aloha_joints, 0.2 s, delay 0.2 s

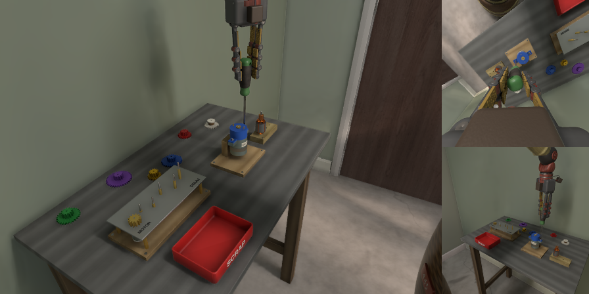R joints 32 28 23 69 0 60 -168, 616 -361 264, 0 0 -100, 70 72 0, 32. Torso joints 260. Camera 440 419 550, 26 -80 -55, -96 -29 -3
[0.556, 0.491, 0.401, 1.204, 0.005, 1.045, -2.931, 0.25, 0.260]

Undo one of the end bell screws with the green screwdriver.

[0.555, 0.484, 0.397, 1.206, 0.006, 1.054, -2.747, 0.00, 0.260]
